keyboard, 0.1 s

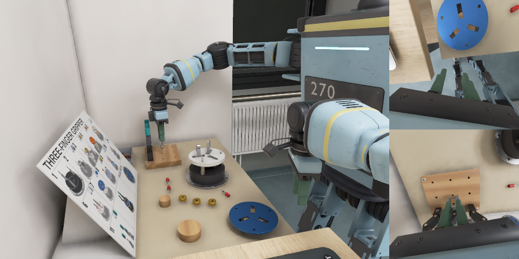R -152 374 984, -1 100 1, 30 1 -95, 11. L 251 378 549, 1 100 1, 13 -1 99, 36. Base. Camera 473, -1 33 94, 100 4 0

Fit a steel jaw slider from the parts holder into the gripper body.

R> d7 r14 s8 k1 q9 x11
